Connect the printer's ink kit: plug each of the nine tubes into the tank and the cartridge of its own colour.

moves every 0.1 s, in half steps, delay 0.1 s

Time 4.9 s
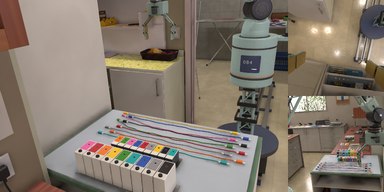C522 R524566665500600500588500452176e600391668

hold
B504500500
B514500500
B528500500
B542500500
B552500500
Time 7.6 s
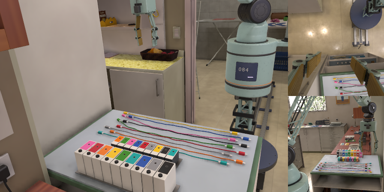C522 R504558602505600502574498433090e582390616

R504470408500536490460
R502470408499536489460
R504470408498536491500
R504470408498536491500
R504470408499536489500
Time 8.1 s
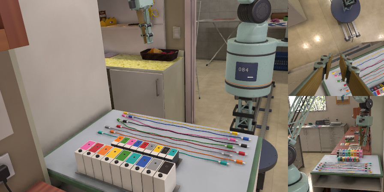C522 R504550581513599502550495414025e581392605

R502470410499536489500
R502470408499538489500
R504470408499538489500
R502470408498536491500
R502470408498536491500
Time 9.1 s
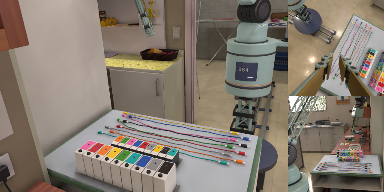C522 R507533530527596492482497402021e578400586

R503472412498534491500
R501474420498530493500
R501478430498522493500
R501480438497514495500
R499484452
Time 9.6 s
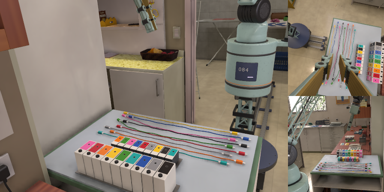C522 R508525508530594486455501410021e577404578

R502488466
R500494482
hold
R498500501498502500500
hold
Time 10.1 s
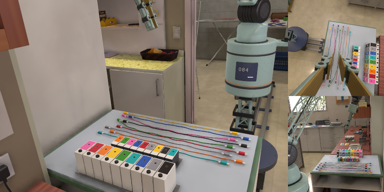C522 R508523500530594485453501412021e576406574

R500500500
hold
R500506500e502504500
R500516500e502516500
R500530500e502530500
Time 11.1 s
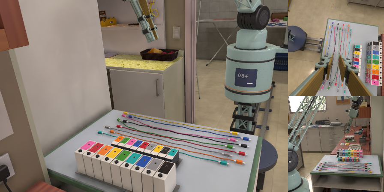C522 R508534501530594484453500412021e576416575

R500540500e502542500
R500544500e502542500
R500544500e500542500
R500542500e500542500
R500540500e502542500
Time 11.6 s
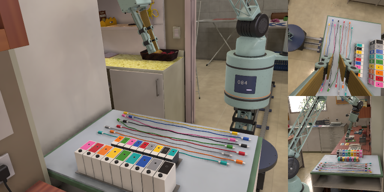C522 R508546501530594484453500412021e576427575

R500540500e502542500
R500542500e502542500
R500544500e500542500
R500542500e500542500
R500542500e500542500
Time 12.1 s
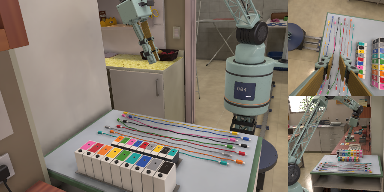C522 R508557501530594484453500412021e576438575

R500542500e502542500
R500538500e502540500
R500530500e503538503
R500518500e503528503
R500508500
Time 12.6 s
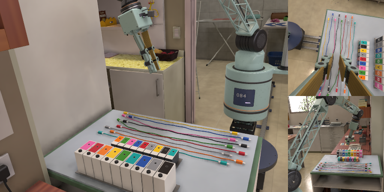C522 R508568501530594484453500412021e576449575

hold
hold
hold
hold
R511508488
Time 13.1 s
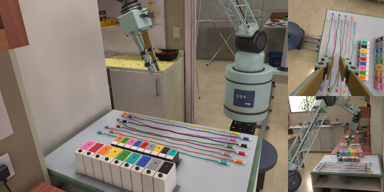C522 R508568501530594484453500412021e576451575

R527516476499500498500
R543526461496500493500
R553532451493500488500
R566538440488500481500
R574542434486500474500
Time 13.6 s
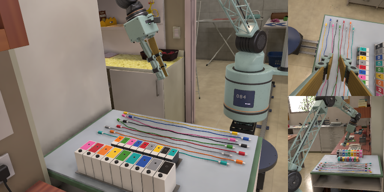C522 R516573493535592482453500412021e577452571

R577546431483500471500
R578546427481500468500
R579546429481502468500
R575548430481502468500
R577554431481502470500
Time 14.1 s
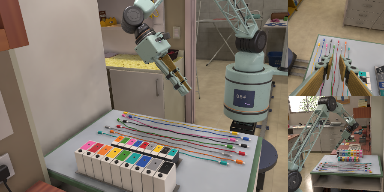C522 R536584475555578471453501412021e572461562

R572560433481502470500
R566570440483502469500
R557580446483502469500
R553590451481502468500
R548594458481502470500
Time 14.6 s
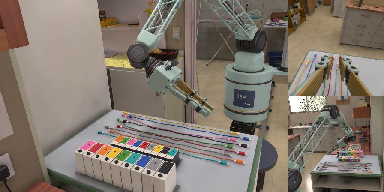C522 R556603457574554461453501412021e564478549

R540594463484502473500
R535588467487502478500
R529578474489502485500
R524566479
R518548484
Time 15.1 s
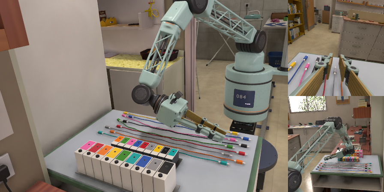C522 R566626449583535456453500412021e554505537

R514534487500502500500
R506518493
hold
R500500502
hold
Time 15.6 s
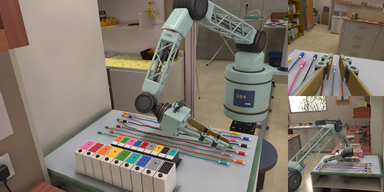C522 R568632447583534455452500412021e553511533

hold
hold
R500512498
R500524498
R499530498
R498526500500502500500
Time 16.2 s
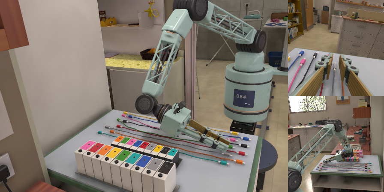C522 R568634446582534455452500412021e553513533

R500522500
R502516500
R500510500
hold
hold
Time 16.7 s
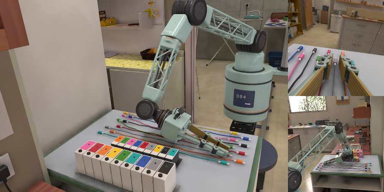C522 R568639446582534454451500413021e552516532

hold
hold
hold
R500500500500500500479
hold
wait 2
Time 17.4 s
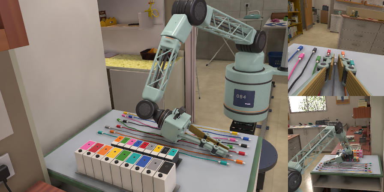C522 R568640446582534454451500413011e552516532

hold
hold
R500490500
R500474500
R500452500499498504500
R500432500498494508500
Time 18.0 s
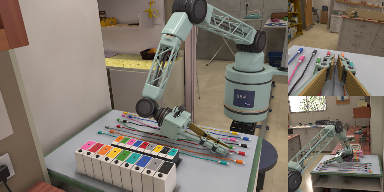C522 R568636446582534454451500413010e552515532

R500424500497488514500
R498428500495482521500
R496438501493478527500
R491444502492476531500
R485448502492476531500
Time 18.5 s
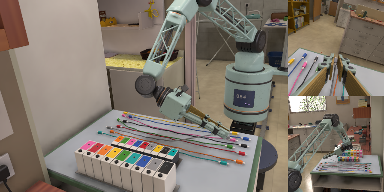C522 R567618447580547463464487407010e560498535

R479450503492476531500
R470456503492476531500
R464460503490478531500
R460466504490478531500
R455470505492478531500
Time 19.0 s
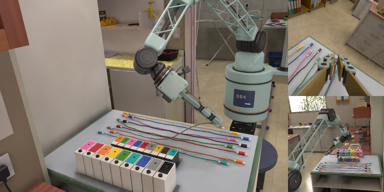C522 R560606448571565474490473404010e569485537

R451478504492478531500
R449482506492476533500
R447486505492478533500
R447486505492478533500
R447486505492478533500
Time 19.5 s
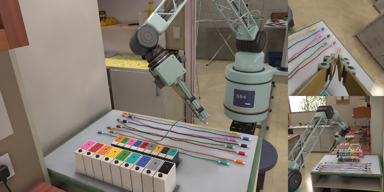C522 R547601449555581481518466408010e573478539

R445486507492478533500
R445488507492478533500
R447488507492478533500
R447486505492478533500
R447486505491480535500
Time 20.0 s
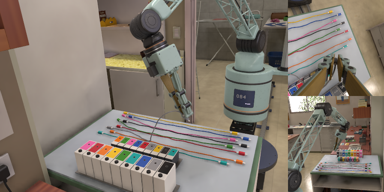C522 R532597451535592483546468417010e577472542

R447486507491480535500
R447486507491478535500
R445488507492478533500
R445490505492478533500
R445498505491478535500
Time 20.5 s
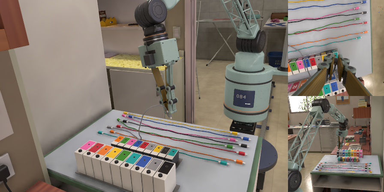C522 R518593452512597480569477431010e583464546

R447506507491478535500
R449520508491480535500
R455536505490480533500
R466558504491482529500
R478580505495488521500
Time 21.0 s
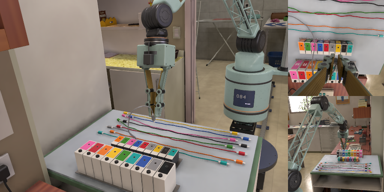C522 R506597453492596473584493447010e585459550

R489592503497494512500
R498586501
R500568502
R501550502
R501534502
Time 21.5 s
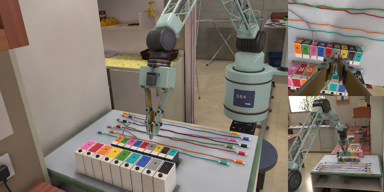C522 R503618454484594470588500452010e581465546

hold
hold
hold
hold
R500506500500500502500
R502512500
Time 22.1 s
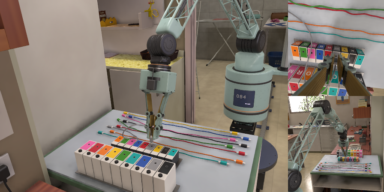C522 R503621454484594470588500452010e580467545

R502516500498500501500
R500516500
R500520500500500500500
R500524500
R500528500502500499500
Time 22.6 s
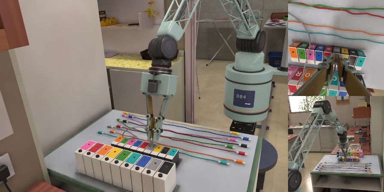C522 R503624454483593469588500452010e580468544

R500534498505500497500
R499536498
R499538498
R500514500
R502498500502500500500
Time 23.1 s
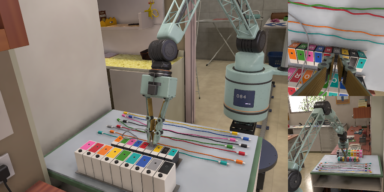C522 R503626454483593469588500452010e579469543

R502496500
R502496500498500500500
hold
hold
hold
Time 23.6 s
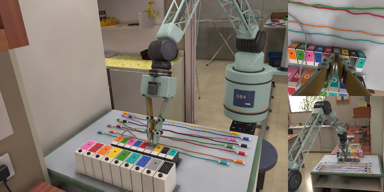C522 R503626454484593468588499452010e579469544

hold
hold
R500496502499500498510
hold
R502494500504500501500
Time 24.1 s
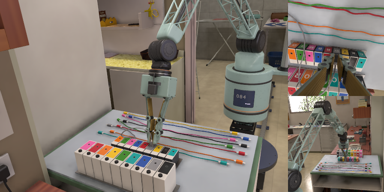C522 R503626454483593468588499452010e579469544

R502496500
R502500500
R502488507
R505468512
R510444519
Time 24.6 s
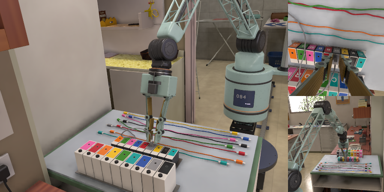C522 R503624454483594469588500452020e580468544

R513428522
R517412529504496501500
R515406532510490500500
R510416533518482502500
R500436533526474504500
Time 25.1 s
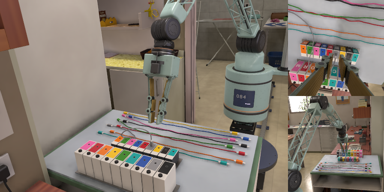C522 R507604461483594470589502455020e588455553

R491456535530472505500
R482464539530472505500
R475478543530472505500
R468492546529470507500
R462504546529470507500
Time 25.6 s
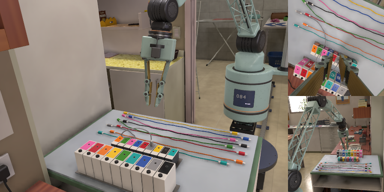C522 R504592471483598488597514480020e590452555

R458510543529472507500
R459518541529472507500
R459522539529472509500
R459522539529472509500
R458524537529472509500
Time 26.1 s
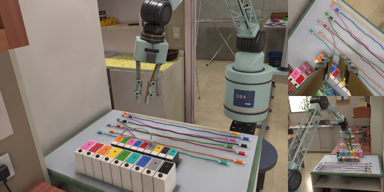C522 R494594482478597506597521510020e586458551

R457522539531470510500
R457522539531470510500
R460526537529472509500
R460528537529472509500
R462526538529470509500
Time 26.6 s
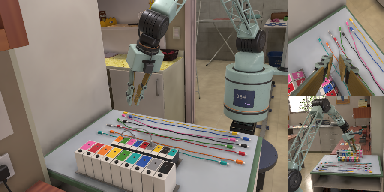C522 R483600492468592522589521540020e582464547

R460532535529470509500
R463532534529470509500
R463534532529472509500
R465538533529470509500
R466540531529470509500
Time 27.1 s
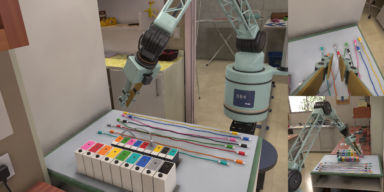C522 R473607501456583534574513566020e579470542

R468540529526472511500
R468546529523474508500
R468548529517480506500
R470550530511488505500
R475544525
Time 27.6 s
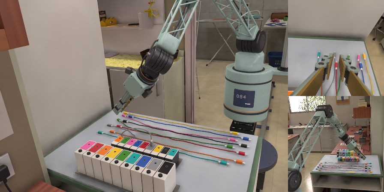C522 R465617508443573538557502582020e574477539

R481534518
R489516510
hold
R500500500
hold
